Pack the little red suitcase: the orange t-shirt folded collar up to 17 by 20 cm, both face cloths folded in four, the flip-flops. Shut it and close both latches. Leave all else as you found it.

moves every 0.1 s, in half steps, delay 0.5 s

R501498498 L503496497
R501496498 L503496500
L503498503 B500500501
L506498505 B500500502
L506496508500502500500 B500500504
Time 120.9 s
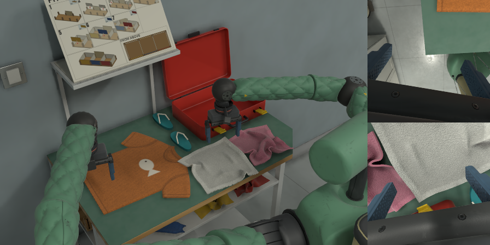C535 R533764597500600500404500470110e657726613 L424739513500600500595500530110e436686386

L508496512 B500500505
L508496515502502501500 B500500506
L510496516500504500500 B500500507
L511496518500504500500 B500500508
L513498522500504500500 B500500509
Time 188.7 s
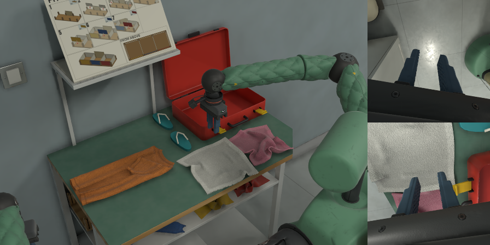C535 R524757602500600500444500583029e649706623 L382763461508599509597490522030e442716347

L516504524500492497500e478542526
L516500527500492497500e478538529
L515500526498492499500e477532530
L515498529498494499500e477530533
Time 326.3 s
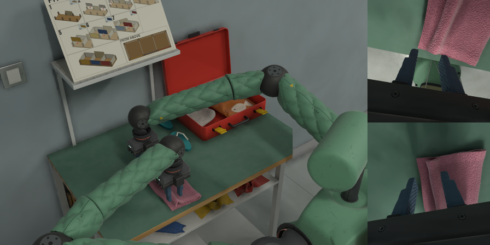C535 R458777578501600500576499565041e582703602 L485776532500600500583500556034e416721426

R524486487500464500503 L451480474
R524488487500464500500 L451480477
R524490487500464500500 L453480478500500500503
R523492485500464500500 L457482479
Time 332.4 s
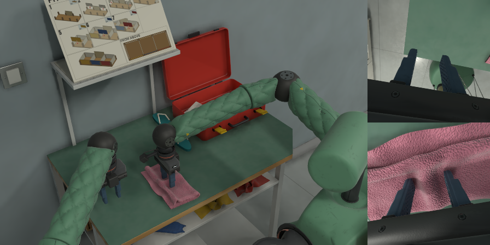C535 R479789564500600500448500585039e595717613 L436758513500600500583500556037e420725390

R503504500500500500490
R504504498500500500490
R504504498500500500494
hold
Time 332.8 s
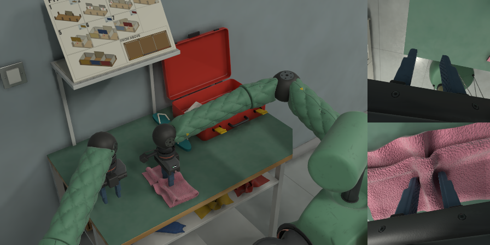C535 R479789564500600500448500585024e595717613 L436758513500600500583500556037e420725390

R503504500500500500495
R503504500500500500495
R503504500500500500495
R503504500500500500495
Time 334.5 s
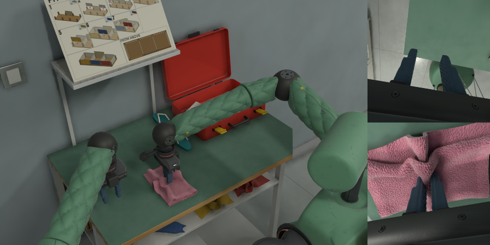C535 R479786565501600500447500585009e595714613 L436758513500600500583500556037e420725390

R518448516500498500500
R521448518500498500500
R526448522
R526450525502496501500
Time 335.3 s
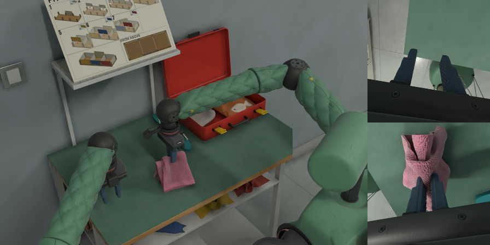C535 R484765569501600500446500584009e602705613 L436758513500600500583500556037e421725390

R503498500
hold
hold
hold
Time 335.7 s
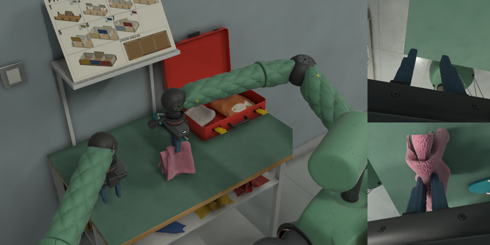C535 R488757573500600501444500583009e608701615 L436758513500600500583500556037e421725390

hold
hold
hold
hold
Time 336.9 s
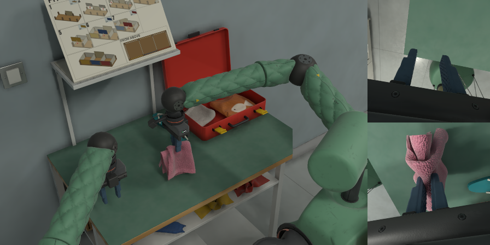C535 R488758574500600501444500583009e608701615 L436758513500600500583500556037e421725390

hold
hold
hold
hold
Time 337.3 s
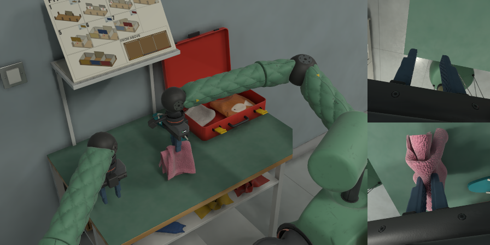C535 R488758574500600501444500583009e608701615 L436758513500600500583500556037e421725390

hold
hold
hold
hold
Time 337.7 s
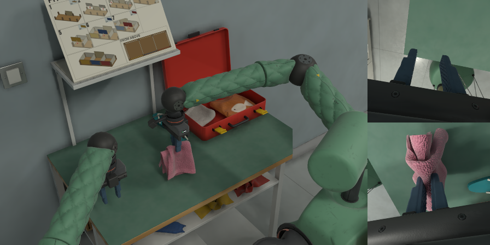C535 R488758574500600501444500583009e608701615 L436758513500600500583500556037e421725390

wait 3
R517488511
R532480527
R551470545e549494513
R561464557502498501500
R567460567 L503496500
R565462568502500501500
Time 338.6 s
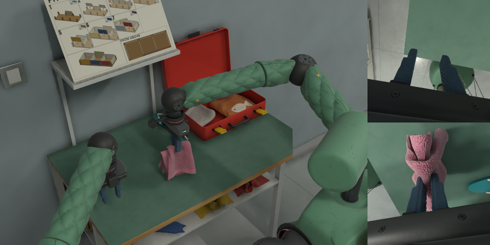C535 R489758574500600501444500583009e609701615 L436758513500600500583500556037e421725390

R562468569503500500500
R560472569504500501500
R560476572e560502509
R560478572e559504508
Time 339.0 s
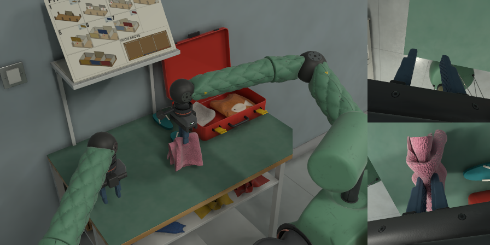C535 R499752584499600501444499583009e623699618 L436758513500600500583500556037e421725390

R559482576503500503500e557506507
R557484578505500504500
R555486578506500502500
R554488582506500502500
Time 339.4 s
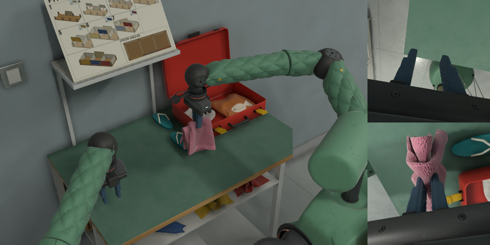C535 R511746598499600503444497583009e638698621 L436758513500600500583500556037e421725390

R551490585506500502500
R550490590506500502500
R546490588505500504500e533512502
R545490593506500505500e531508500
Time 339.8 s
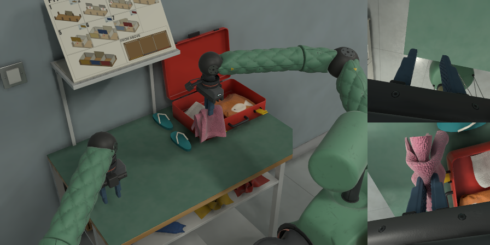C535 R523743614497600504444495583009e652699622 L436758513500600500583500556037e421725390

R541492590507500504500
R537494589507500504500
R532496590507500504500
R526498590506500505500
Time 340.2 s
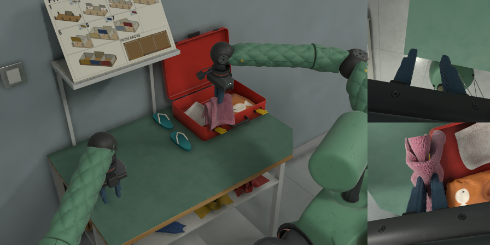C535 R533741632496600508445491583009e662702622 L436758513500600500583500556037e421725390

R522502589507500504500
R517504591509500505500
R512508594509500505500e483514504
R509512597509500505500e474514506
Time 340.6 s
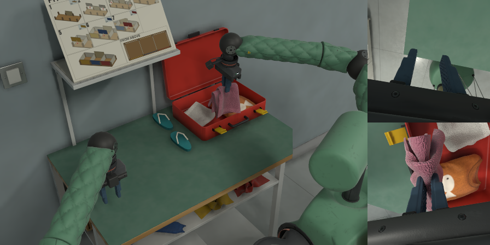C535 R540740649494599511445488582009e667703622 L436758513500600500583500556037e421725389

R504516598509500505500e468516507
R501516595510500506500
R501514579508500506500
R501510558506500505500
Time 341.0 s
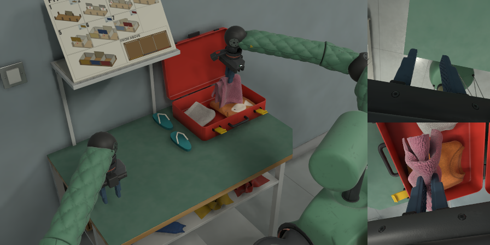C535 R544741668491598515445483582009e669706623 L436758513500600500583500556037e421725389

R498504530
R499498507
hold
hold
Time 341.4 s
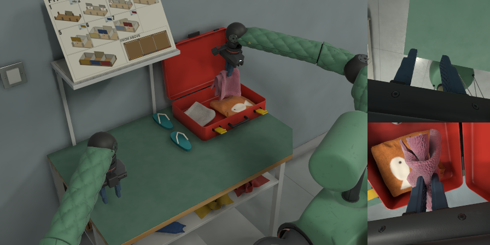C535 R545745691488597520446476581009e664709624 L436758513500600500583500556037e421725389

hold
hold
hold
hold
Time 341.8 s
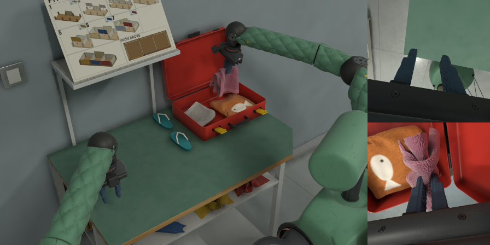C535 R544746696486597522446474580009e663710624 L436758513500600500583500556037e421725389

R503496500
hold
hold
R500508503503500503500
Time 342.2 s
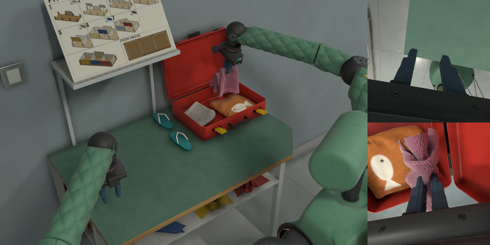C535 R544746696486597522446474580009e663710624 L436758513500600500583500556037e421725389

R496520507
R497532510505500504500
R496538507507500504500
R502536501509500505500
R506528492506498505500
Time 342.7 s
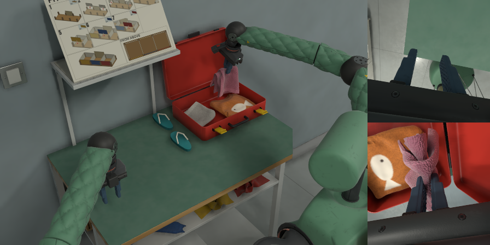C535 R544746696486597522446474580009e663710624 L436758513500600500583500556037e421725389

R517518480506500505500
R524516468505500504500
R529516459505500504500
R529518459505500504500e534510497
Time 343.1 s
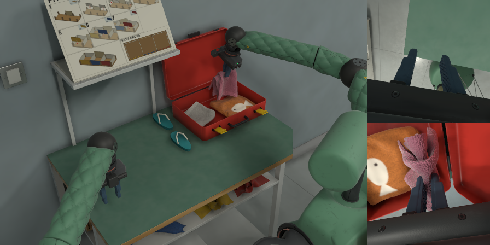C535 R543754698484595525447470579009e664714625 L436758513500600500583500556037e421725389

R527520462505500504500e532508496
R524520465505500504500
R523524467505500504500
R523526470505500504500
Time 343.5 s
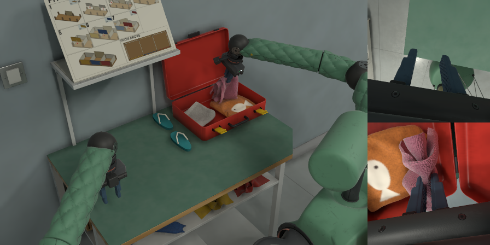C535 R545758695482594529448466578009e670716624 L436758513500600500583500556037e421725389

R522528471505500504500
R520526473506500505500
R520526473506500505500
R520528473507500504500
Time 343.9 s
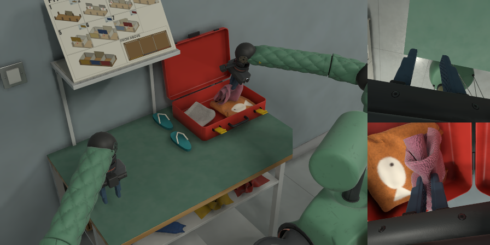C535 R551763686479592532449462577009e682718622 L436758513500600500583500556037e421725389

R519528474506500502500
R519530474505500504500
R515524479505500504500
R512516486
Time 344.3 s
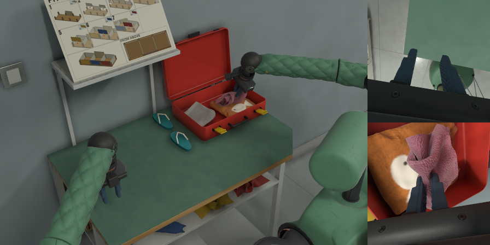C535 R555769680477591535450458576009e690721621 L436758513500600500583500556037e421725389

R506506492
hold
R501498498
hold
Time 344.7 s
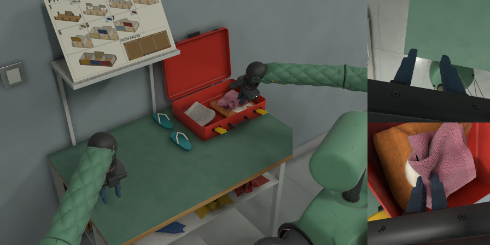C535 R558775675475589538451454574009e694723620 L436758513500600500583500556037e421725389

hold
hold
hold
hold
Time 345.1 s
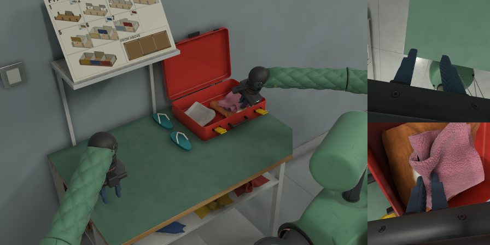C535 R559778674475588539451453574009e696725619 L436758513500600500583500556037e421725389

R501498498502500501500
hold
hold
R504494498502500501510
R505492497500500500517
R505492497
R503492497
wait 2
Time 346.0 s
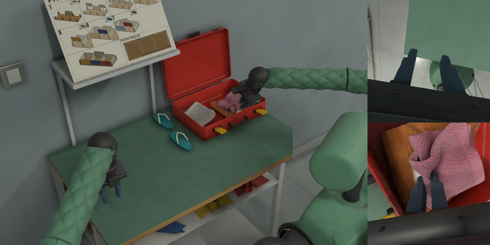C535 R559778674475588540451453573009e696725619 L436758513500600500583500556037e421725389

hold
hold
hold
hold
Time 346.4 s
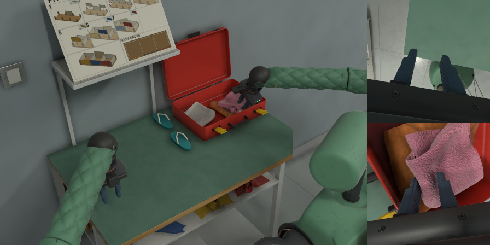C535 R560777673475588539451453573026e696724619 L436758513500600500583500556037e421725389

R507484495
R509470489500498500504
R510452485498498499500e498482499
R511442481495496496509e493474499
R505436475492494491500
R498438472488490487504
R492450475488490487500
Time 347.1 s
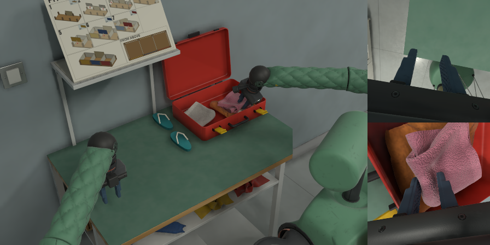C535 R560775672475588540451453573026e697724619 L436758513500600500583500556037e421725390

R493466481492494491500
R498480487495496496500
R501490496498498499500
hold
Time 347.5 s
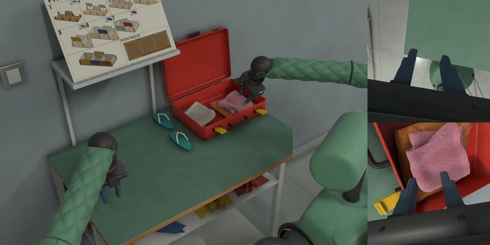C535 R561763668477591535446458573040e697719618 L436758513500600500583500556037e421725389

hold
hold
R492496488500494497500
R480494478498484493505
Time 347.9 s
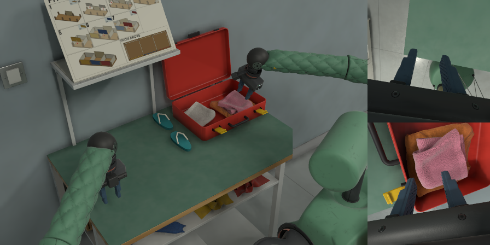C535 R560757665481594529440466573040e693715619 L436758513500600500583500556037e421725390

R464492465496474492500
R457494458496468489509e447488513
R451494453496466486500e439486514
R448494453496464486504e433490514
R448496453495464488500e432492513
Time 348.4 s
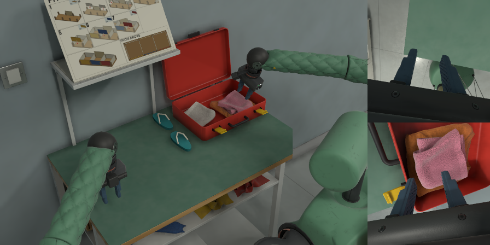C535 R558757663482594528438467571040e691714620 L436758513500600500583500556037e421725389

R450496457496464489504
R450496457498464487500
R450498457496464486503
R448498459495466488500
